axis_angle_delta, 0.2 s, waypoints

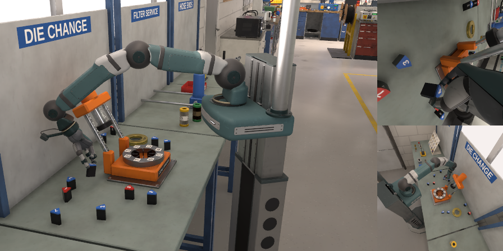R 579 -27 111, -27 62 -74, -57 -72 -40, 14, tips 15 26 124, 15 66 125, 7 45 63. Base. Camera 586 1288 754, -26 -90 -35, -96 27 3

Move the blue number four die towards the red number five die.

position: -1.5 0.0 -1.2; rotation: -0.51 0.51 -0.69 16.7; gripper: 0.0; thumb: 0.2 2.3 -0.8; index: 0.4 -2.2 -0.8; middle: 0.0 0.0 0.0
base: 0.0 0.0 0.0
